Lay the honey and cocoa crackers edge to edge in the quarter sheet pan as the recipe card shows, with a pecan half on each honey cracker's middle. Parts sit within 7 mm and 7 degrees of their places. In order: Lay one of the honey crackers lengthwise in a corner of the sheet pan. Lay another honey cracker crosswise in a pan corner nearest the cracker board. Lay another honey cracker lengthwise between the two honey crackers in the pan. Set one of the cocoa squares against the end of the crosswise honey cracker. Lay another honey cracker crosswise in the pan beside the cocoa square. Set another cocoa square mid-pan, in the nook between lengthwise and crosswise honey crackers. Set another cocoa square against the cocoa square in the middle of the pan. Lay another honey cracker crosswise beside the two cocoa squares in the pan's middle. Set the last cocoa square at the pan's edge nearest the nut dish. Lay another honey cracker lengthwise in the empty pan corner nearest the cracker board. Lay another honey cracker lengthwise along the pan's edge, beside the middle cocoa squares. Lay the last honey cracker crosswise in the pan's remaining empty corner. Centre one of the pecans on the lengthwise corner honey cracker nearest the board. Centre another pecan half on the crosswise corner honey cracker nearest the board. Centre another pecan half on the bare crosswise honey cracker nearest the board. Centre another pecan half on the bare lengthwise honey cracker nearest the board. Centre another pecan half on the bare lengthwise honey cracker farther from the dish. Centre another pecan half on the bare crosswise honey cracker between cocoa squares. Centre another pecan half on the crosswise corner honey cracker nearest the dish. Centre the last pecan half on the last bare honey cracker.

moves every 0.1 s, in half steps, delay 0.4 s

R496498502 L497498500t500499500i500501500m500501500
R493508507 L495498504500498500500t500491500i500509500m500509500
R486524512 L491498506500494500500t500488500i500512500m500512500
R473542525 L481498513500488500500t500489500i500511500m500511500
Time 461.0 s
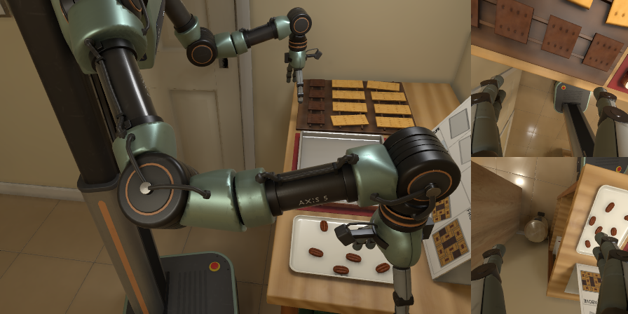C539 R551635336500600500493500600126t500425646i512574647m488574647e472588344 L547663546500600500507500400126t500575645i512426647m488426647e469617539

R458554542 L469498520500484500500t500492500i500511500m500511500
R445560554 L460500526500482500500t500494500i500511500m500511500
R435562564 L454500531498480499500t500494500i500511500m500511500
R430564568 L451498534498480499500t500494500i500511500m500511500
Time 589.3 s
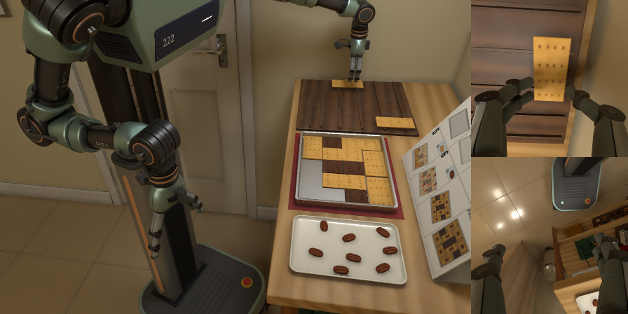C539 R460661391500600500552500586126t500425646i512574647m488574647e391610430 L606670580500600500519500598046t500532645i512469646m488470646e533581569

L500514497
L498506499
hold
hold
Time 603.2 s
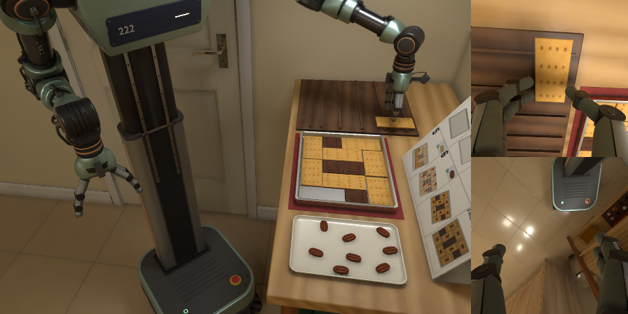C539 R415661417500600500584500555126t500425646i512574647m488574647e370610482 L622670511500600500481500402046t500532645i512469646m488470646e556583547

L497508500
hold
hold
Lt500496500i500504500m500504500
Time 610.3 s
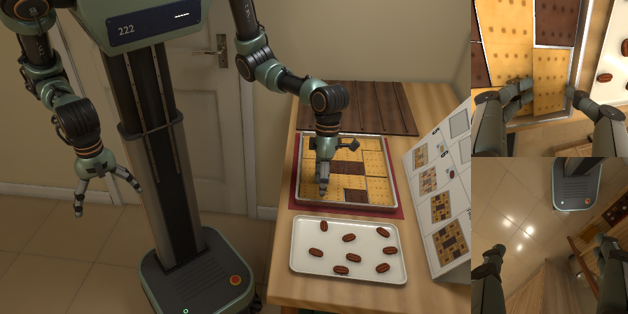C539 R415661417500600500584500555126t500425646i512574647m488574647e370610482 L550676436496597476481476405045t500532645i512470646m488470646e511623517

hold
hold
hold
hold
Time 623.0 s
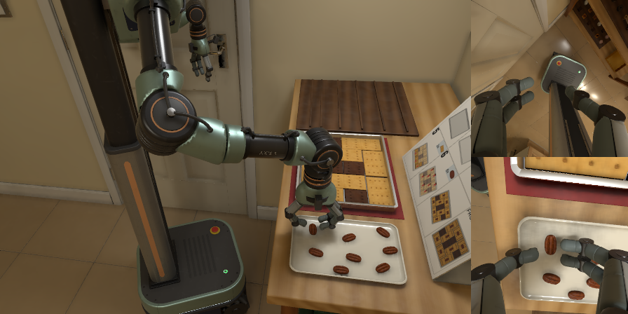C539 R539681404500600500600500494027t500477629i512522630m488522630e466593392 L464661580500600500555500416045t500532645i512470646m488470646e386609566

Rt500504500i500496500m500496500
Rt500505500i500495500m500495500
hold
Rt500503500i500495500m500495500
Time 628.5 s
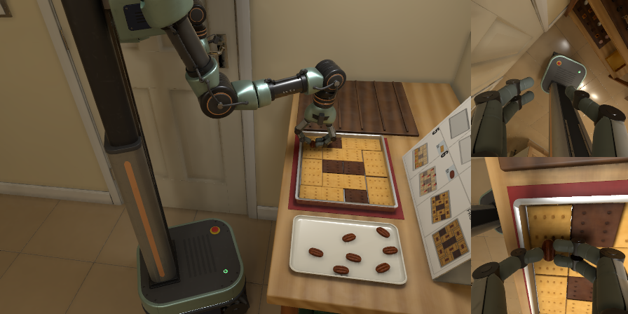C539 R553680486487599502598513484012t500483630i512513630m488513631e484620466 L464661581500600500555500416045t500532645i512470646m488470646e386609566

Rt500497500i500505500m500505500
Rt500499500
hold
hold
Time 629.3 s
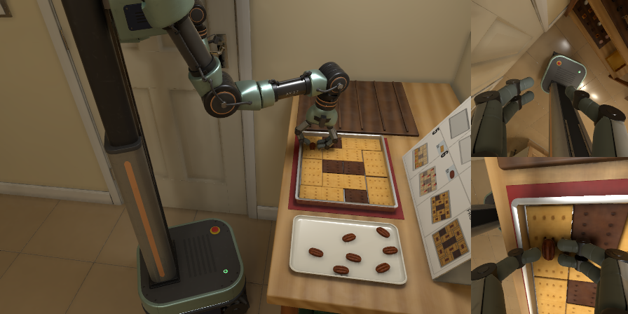C539 R553681486484599503597516484021t500480630i512519631m488518631e485620465 L464661581500600500555500416045t500532645i512470646m488470646e386609566

hold
R497494500
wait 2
R498494499t500497500i500503500m500503500
R497488498498502496500
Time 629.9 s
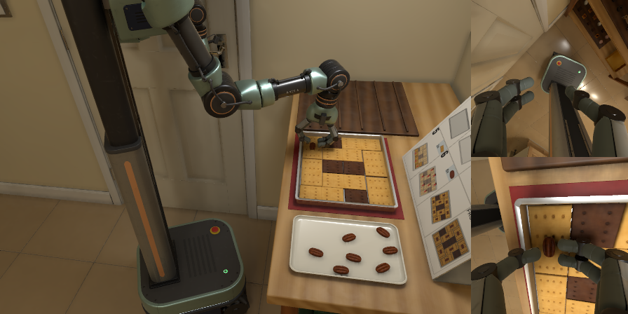C539 R553679486484599503597516484021t500480630i512519631m488519631e485620465 L464661581500600500555500416045t500532645i512470646m488470646e386609566

R497482490499508492500
R497480483498516489500
R498480464498526489500
R500484448497534490500
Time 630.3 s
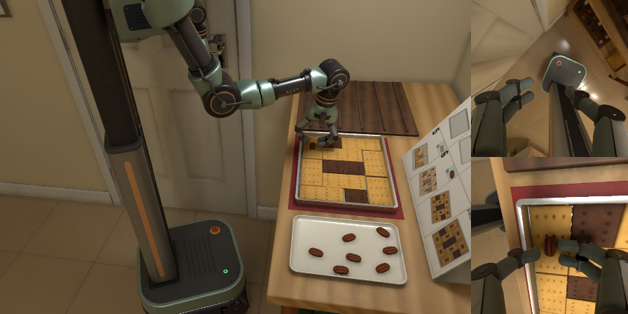C539 R553679486485599503598516484024t500479630i512520631m488520631e485620465 L464661581500600500555500416045t500532645i512470646m488470646e386609566

R499492436497538490500
R502496428495538489500
R501498422496538492500
R501498422496538495500
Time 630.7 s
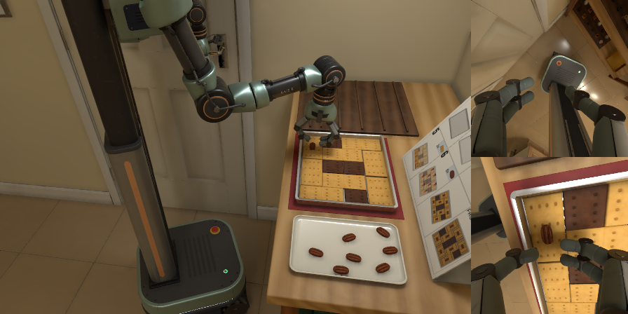C539 R553675481492600502595508470027t500478630i512521631m488521631e481621462 L464661581500600500555500416045t500532645i512470646m488470646e386609566

R502498425498538496500
R502500425498538499500
R503498423500538500500
R503498423500538500500
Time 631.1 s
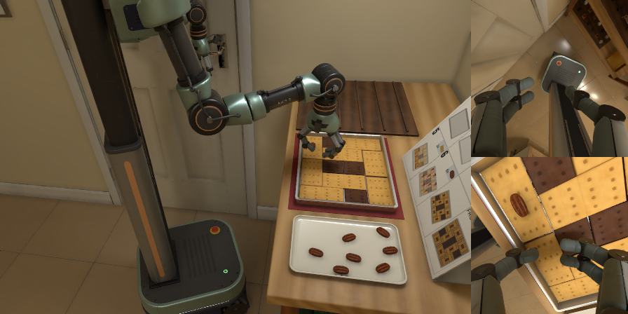C539 R554674465499600501583501445027t500478630i512521631m488521631e477622449 L464661580500600500555500416045t500532645i512470646m488470646e386609566

R502498425500538500500
R501498422500538500500
R502498425500536500500
R502498425500538500500
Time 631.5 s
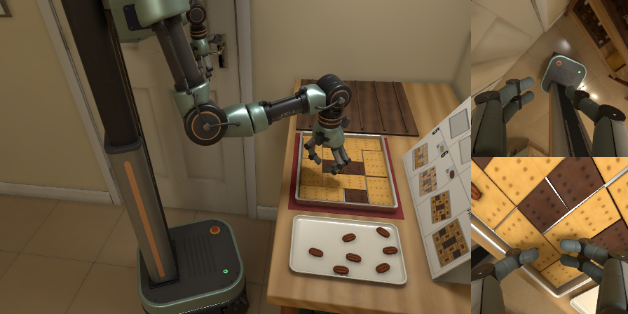C539 R555674450500600500565500424027t500478630i512521631m488521631e477619434 L464661580500600500555500416045t500532645i512470646m488470646e386609566

R502498428500538500500
R503498423500538500500
R502498425498538499500
R502498425498538499500
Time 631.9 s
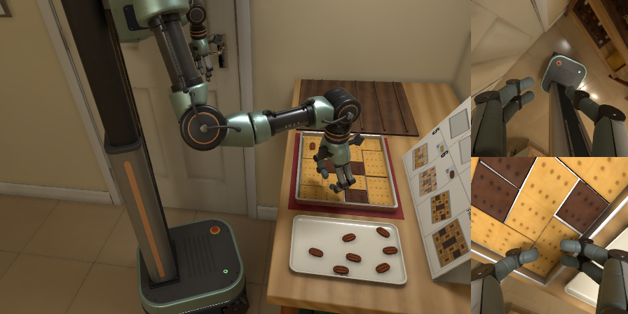C539 R555674433500600500542500409027t500477630i512521631m488521631e478614420 L464661580500600500555500416045t500532645i512470646m488470646e386609566

R502498425500538500500
R502498425501538498500
R502498425500538500500
R502500425500538500500
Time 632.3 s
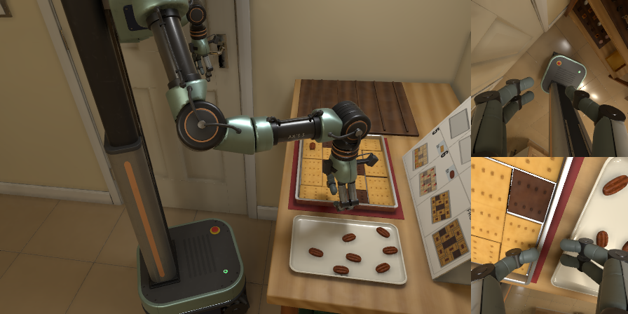C539 R556674417500600500514500401027t500477630i512521631m488521631e478607409 L464661580500600500555500416045t500532645i512470646m488470646e386609566

R503502426498536499500
R502504428498536499500
R500502434498538499500
R500502444500538500500
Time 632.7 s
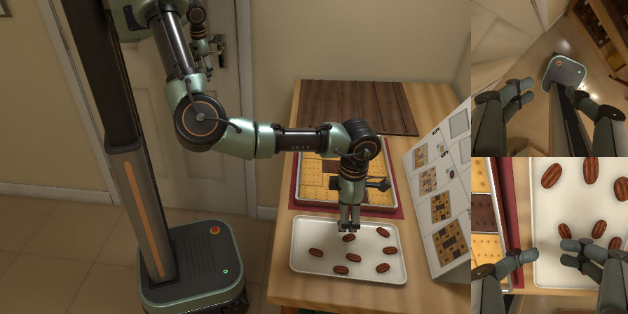C539 R557675401499600500486500401027t500477630i512521631m488521631e479600401 L464661580500600500555500416045t500532645i512470646m488470646e386609566

R501502461500530500500
R499502477500522500500
R499498492
R498496499498504499500
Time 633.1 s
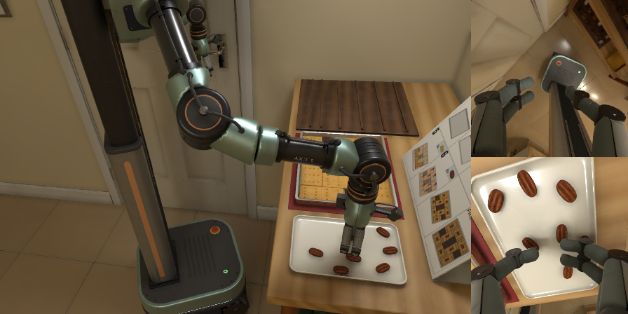C539 R558676386500600500460500408027t500477630i512521631m488521631e482595398 L464661580500600500555500416045t500532645i512470646m488470646e386609566

hold
hold
R499498502
hold
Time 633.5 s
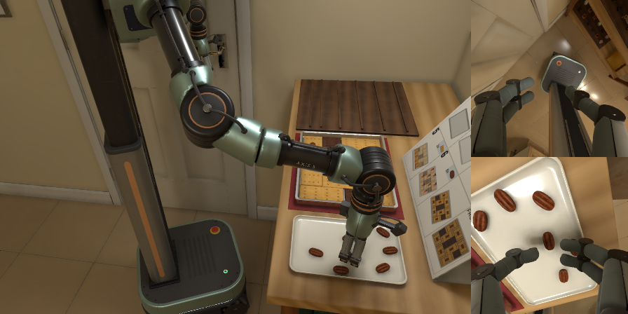C539 R558676382500600501448500415027t500477630i512521631m488521631e484594398 L464661580500600500555500416045t500532645i512470646m488470646e386609566

R499500502500494500500
R499504502500486500500
R499506502500480500500
R500508503500478500500
R500510500500484500500
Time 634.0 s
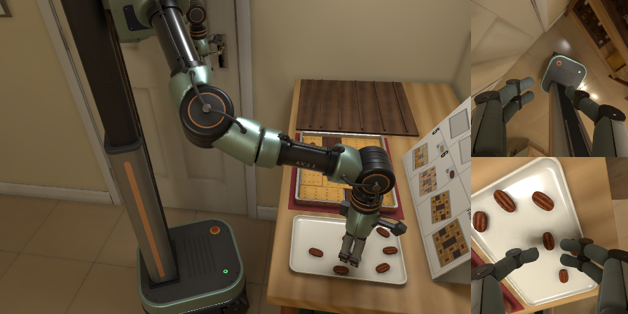C539 R558676382500600500448500415027t500477630i512521631m488521631e484594398 L464661580500600500555500416045t500532645i512470646m488470646e386609566

R499516502
R499520502498498499500
R499522502
R497516500
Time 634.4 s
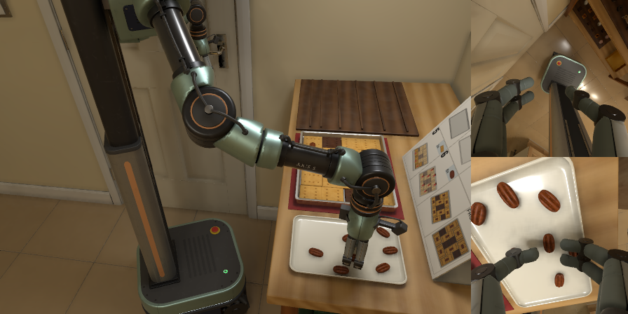C539 R558678382500600500460500408027t500477630i512521631m488521631e485595399 L464661580500600500555500416045t500532645i512470646m488470646e386609566

R499506502500500500500
hold
hold
Rt500507500i500495500m500495500
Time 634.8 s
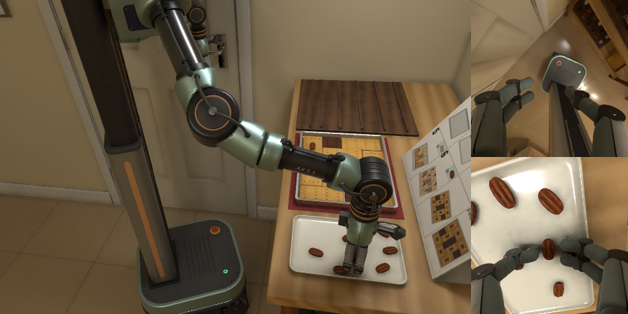C539 R558683381500600500462500407027t500477630i512521631m488521631e486597402 L464661580500600500555500416045t500532645i512470646m488470646e386609566

hold
Ri500495500m500495500
Rt500503500i500495500m500495500
Ri500495500m500495500
Rt500502500i500495500m500495500
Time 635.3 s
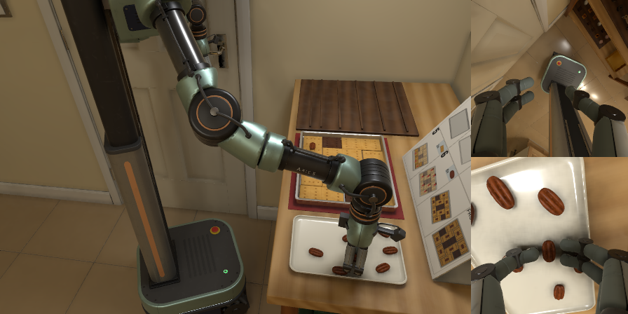C539 R559684381500600500462500407024t500479630i512521631m488520631e487598402 L464661580500600500555500416045t500532645i512470646m488470646e386609566

Rt500499499i500499499m500499499
Rt500501498i500499498m500499498
Rm500499499
Rt500502499i500498500
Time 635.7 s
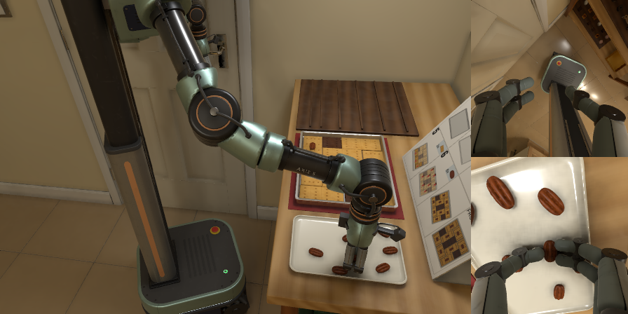C539 R559683381500600500462500407013t500484630i512514631m488515631e487598402 L464661580500600500555500416045t500532645i512470646m488470646e386609566

Ri500498500m500498500
hold
hold
hold
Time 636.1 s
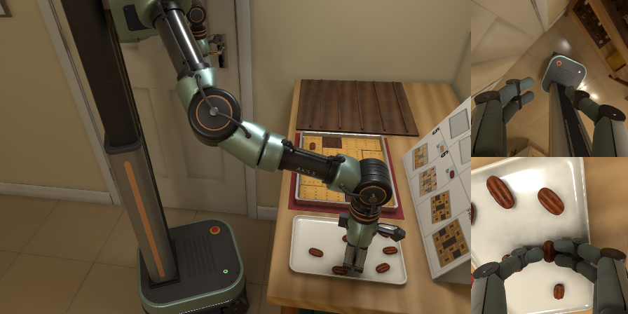C539 R558684381500600500462500407012t500484629i512514630m488514630e487598402 L464661580500600500555500416045t500532645i512470646m488470646e386609566

hold
R498496503
hold
hold
hold
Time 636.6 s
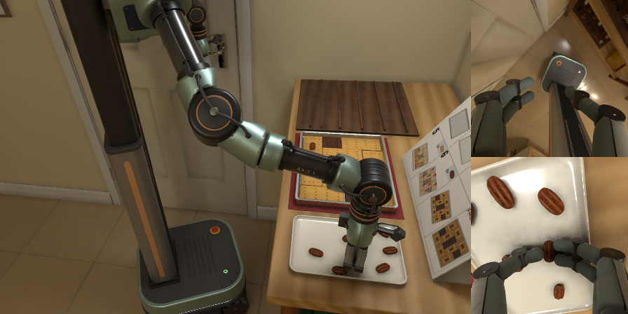C539 R559683381500600500462500407012t500484629i512513631m488514631e487598402 L464661580500600500555500416045t500532645i512470646m488470646e386609566

R499488502
R499478504
R501468513
R505462528500498500500
R513464551500496500500
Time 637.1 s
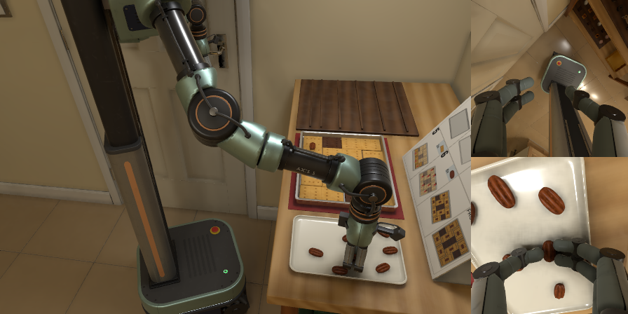C539 R558683382500600500462500407012t500484629i512513631m488514631e486598402 L464661580500600500555500416045t500532645i512470646m488470646e386609566

R521472574500494500500
R527482597500494500500
R531492608500494500500
R533498612
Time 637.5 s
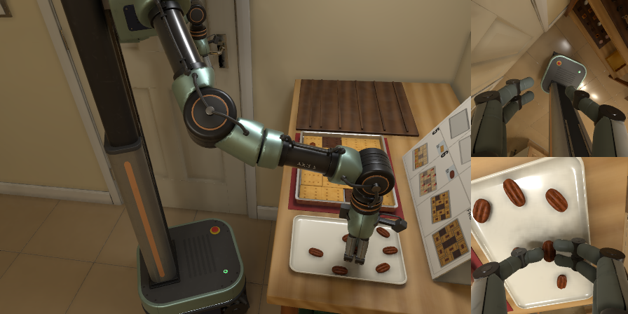C539 R559678384500600500463500407012t500484629i512513631m488514631e485596400 L464661580500600500555500416045t500532645i512470646m488470646e386609566

R533498612500496500500
R532496614500494500500
R531498612500494500500
R532498611500494500500
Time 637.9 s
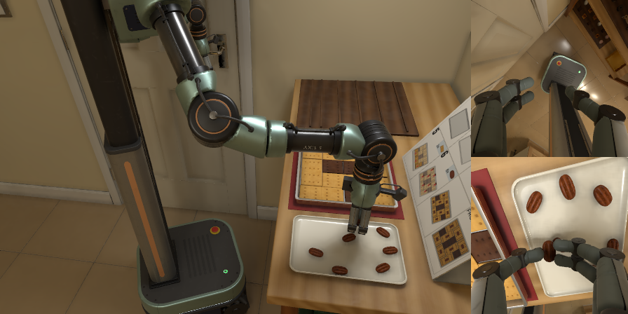C539 R565674402500600500467500406012t500484629i512513631m488514631e487602406 L464661580500600500555500416045t500532645i512470646m488470646e386609566

R532498614500494500500
R530496610500494500500
R530498610
R530498610500496500500
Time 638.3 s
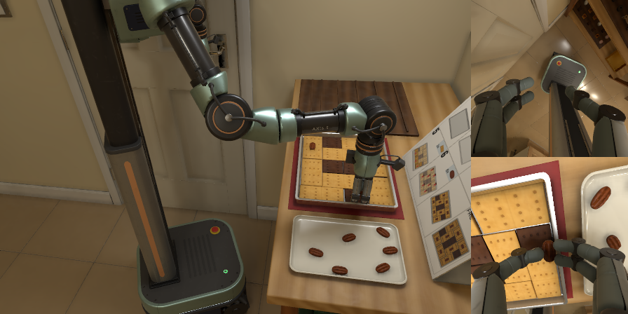C539 R572674426500600500470500405012t500484629i512513631m488514631e493609422 L464661580500600500555500416045t500532645i512470646m488470646e386609566

R530500610500494500500
R530500610501494498500
R531502605500494497500
R530502600500494500500
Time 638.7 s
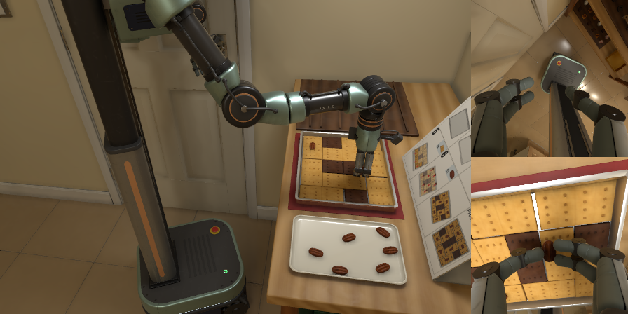C539 R579674449500600500474500404012t500484629i512513631m488514631e500612441 L464661580500600500555500416045t500532645i512470646m488470646e386609566

R525502586500494500500
R516502558
R507500535501498498500
R501498516501498498500
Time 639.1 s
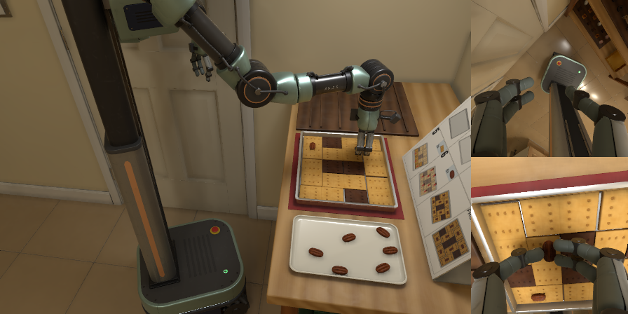C539 R586675472500600500478500403012t500484629i512513631m488514631e508608459 L464661580500600500555500416045t500532645i512470646m488470646e386609566

R499498504
hold
hold
hold
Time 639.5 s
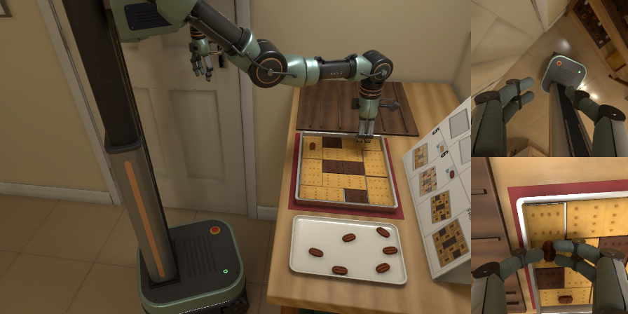C539 R590676486499600500481500402012t500484629i512513631m488514631e514602468 L464661581500600500555500416045t500532645i512470646m488470646e385609566

hold
hold
R498498496
Rt500501500i500498499m500498499
hold
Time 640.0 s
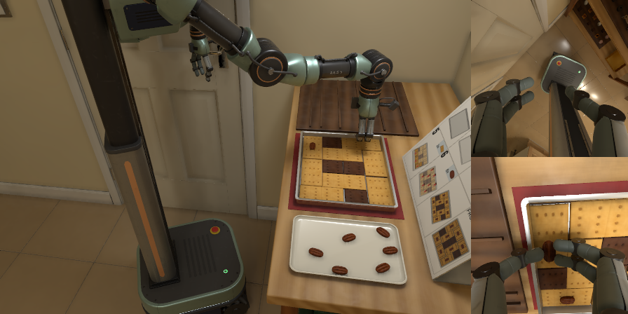C539 R590676487500600500481500402012t500484629i512513631m488514631e514601469 L464661581500600500555500416045t500532645i512470646m488470646e385609566

hold
R498502499503500500500
R500508497508500499500
R499518494517502497500
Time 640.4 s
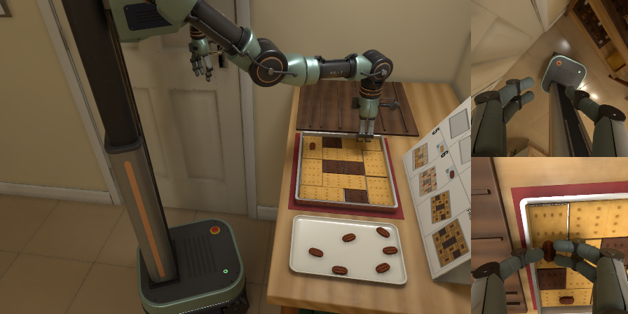C539 R590676487500600500481500402012t500484630i512513631m488513631e514601469 L464661581500600500555500416045t500532645i512470646m488470646e385609566

R500522493521502495500
R500520493518502496500
R500512497514500498500
R498504499t500501500i500499500m500499500
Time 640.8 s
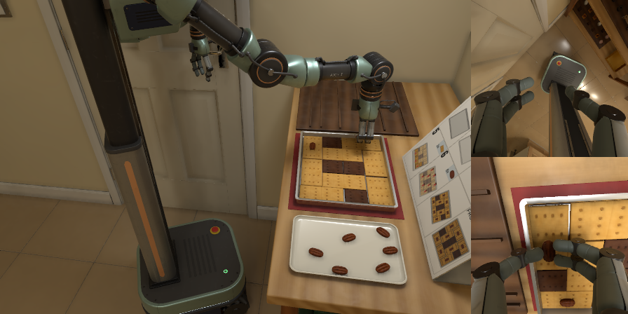C539 R591677487501600504481504402012t500483630i512513630m488513631e514602468 L464661581500600500555500416045t500532645i512470646m488470646e385609566

Rt500499500i500501500m500501500
Rt500498500i500503500m500503500
Rt500496500i500504500m500504500
Rt500497500i500505500m500505500
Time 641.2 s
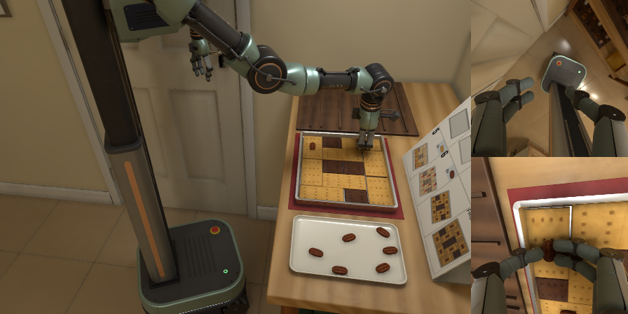C539 R591681486503599516480516403012t500483630i512513630m488513631e514603463 L464661580500600500555500416045t500532645i512470646m488470646e385609566

Rm500503500
R498498499501500498500
hold
hold
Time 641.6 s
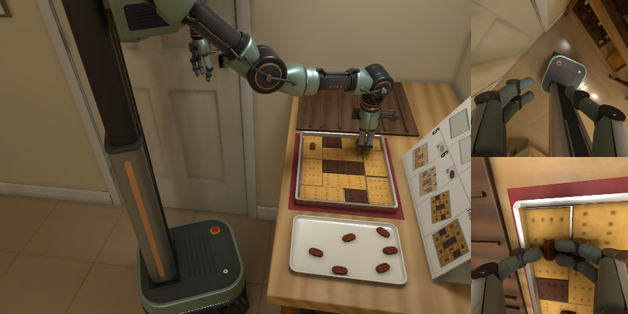C539 R591681486503599516480516403018t500481630i512515631m488516631e514603463 L464661581500600500555500416045t500532645i512470646m488470646e385609566

R497496500t500501500
R497490500
R497484500
hold
hold
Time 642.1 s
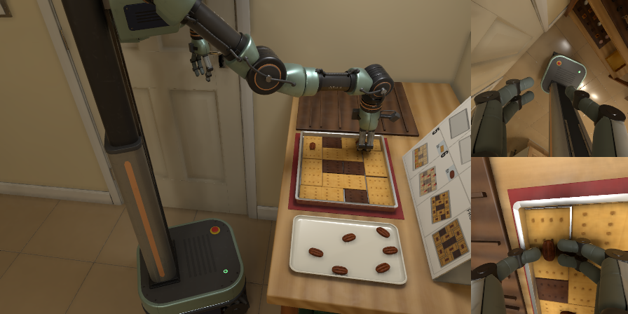C539 R591681486503599516481517403021t500480630i512518631m488518631e513604463 L464661580500600500555500416045t500532645i512470646m488470646e385609566

hold
hold
R498492499497500500500t500496500i500504500m500504500
R498486499494500501500t500490500i500510500m500510500
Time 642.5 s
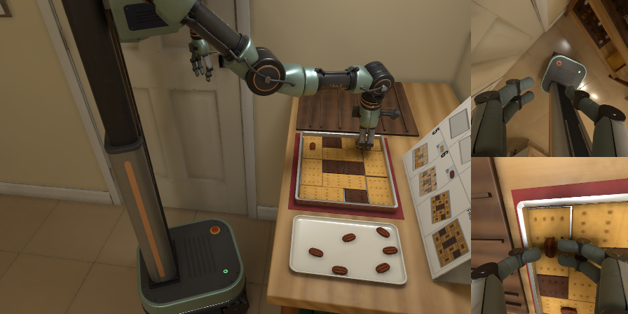C539 R591679486503599516481517403020t500481630i512518631m488518631e513604463 L464661580500600500555500416045t500532645i512470646m488470646e385609566

R494480491492502501500
R489478477490502503500
R479480453489504502500t500497500
R473484432489504502500
R463492410489504502500
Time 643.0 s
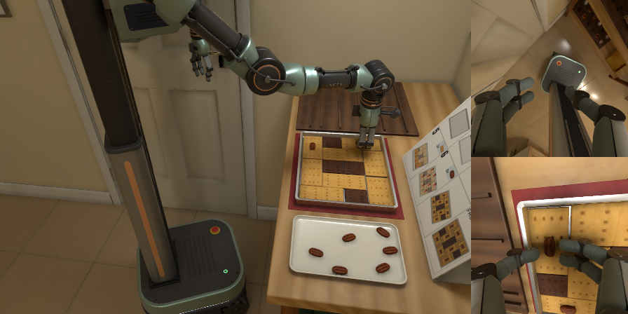C539 R591678486503599514481515403028t500477630i512522631m488522631e513604463 L464661580500600500555500416045t500532645i512470646m488470646e386609566

R461494396490504503500
R459498395492506504500
R459498392493506503500
R459500395
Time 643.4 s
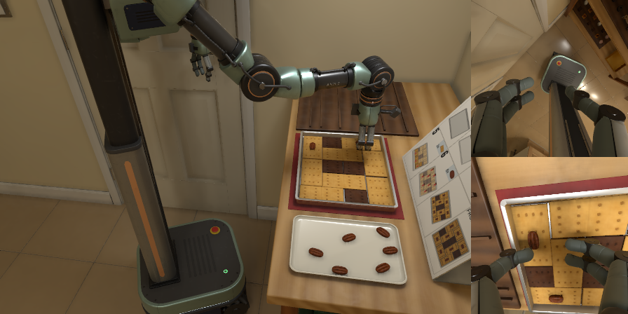C539 R588675477502600507478507403041t500470630i512528631m488528631e508608459 L464661581500600500555500416045t500532645i512470646m488470646e385609566

R459500395497504500500
R458498397500506500500
R457498394500506500500
R459498392500504500500
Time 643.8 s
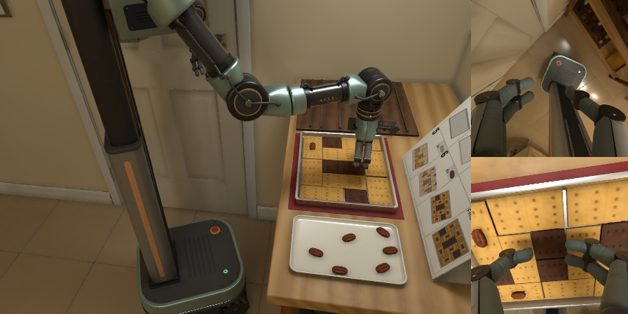C539 R579674455500600501474501403041t500470630i512528631m488528631e500612445 L464661580500600500555500416045t500532645i512470646m488470646e386609566

R457498394500504500500
R458498397500506500500
R457498394500506500500
R459498395500504500500
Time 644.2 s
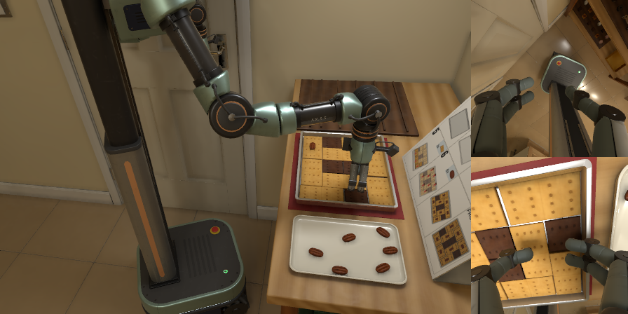C539 R571674433500600500471500404041t500470630i512528631m488528631e492611426 L464661580500600500555500416045t500532645i512470646m488470646e386609566

R459500395500504500500
R457502394500506500500
R460504398500506500500
R461504406500504500500
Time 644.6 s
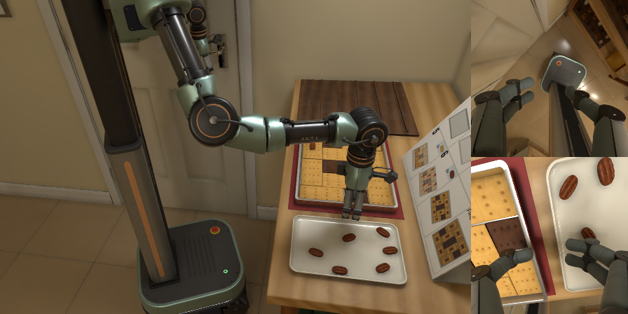C539 R563674410500600500467500405041t500470630i512528631m488528631e484604408 L464661580500600500555500416045t500532645i512470646m488470646e386609566

R468504421500504500500
R476502444
R486500468498504499500
R493498485
